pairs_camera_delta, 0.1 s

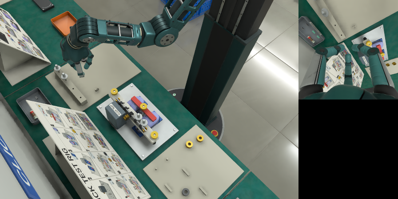R -262 -118 1028, -3 50 86, 95 29 -14, 23, tips 0 -20 152, 17 10 152, -17 10 153. Base. Camera 1051, 3 -50 -86

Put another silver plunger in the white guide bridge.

position x=-40 y=-28 z=+2 rotation rx=+0.0 ry=-2.1 rz=-2.2 grip=+1 thumb thumb_x=+0 thumb_y=+0 thumb_z=+0 index index_x=+0 index_y=+0 index_z=+0 middle middle_x=+0 middle_y=+0 middle_z=+0 | base forward=+0 left=+0 turn_left=+0.0
